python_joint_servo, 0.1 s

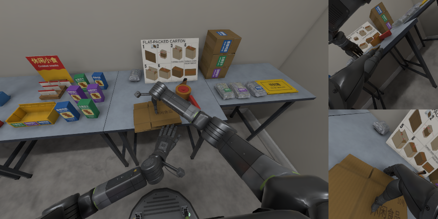R joints 58 5 -55 64 19 -72 47, 625 -13 817, -1 1 -100, 100 1 -1, 96, tips 16 -15 121, 21 106 124, 4 107 125, -13 107 122, -28 104 102. L joints 20 18 -69 111 -26 -60 59, 374 -72 763, 37 -20 -91, -83 36 -42, 28, tips 55 -104 74, 27 -143 97, 7 -151 103, -19 -142 101, -40 -123 85. Torso joints 285. Base. Head -6 46. Camera 94 -9 1373, 66 -7 -75, -11 -99 0
right.servo_j([1.009, 0.080, -0.959, 1.116, 0.337, -1.256, 0.818])
right.gripper.move(0.096)
right.move_thumb(0.016, -0.015, 0.121)
right.move_index(0.021, 0.106, 0.124)
right.move_middle(0.004, 0.107, 0.125)
right.move_ring(-0.013, 0.107, 0.122)
right.move_little(-0.028, 0.104, 0.102)
left.servo_j([0.350, 0.307, -1.212, 1.936, -0.453, -1.040, 1.036])
left.gripper.move(0.028)
left.move_thumb(0.055, -0.104, 0.074)
left.move_index(0.027, -0.143, 0.097)
left.move_middle(0.007, -0.151, 0.103)
left.move_ring(-0.019, -0.142, 0.101)
left.move_little(-0.040, -0.123, 0.085)
torso.move(0.285)
base.move(0.000, 0.000, 0.000)
head.move(-0.106, 0.801)

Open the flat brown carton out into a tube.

right.servo_j([0.995, 0.085, -0.967, 1.125, 0.322, -1.245, 0.828])
right.move_thumb(0.015, -0.016, 0.121)
right.move_middle(0.004, 0.106, 0.125)
left.servo_j([0.351, 0.305, -1.203, 1.921, -0.460, -1.027, 1.048])
left.gripper.move(0.030)
left.move_thumb(0.056, -0.104, 0.074)
left.move_middle(0.001, -0.156, 0.098)
left.move_ring(-0.018, -0.145, 0.097)
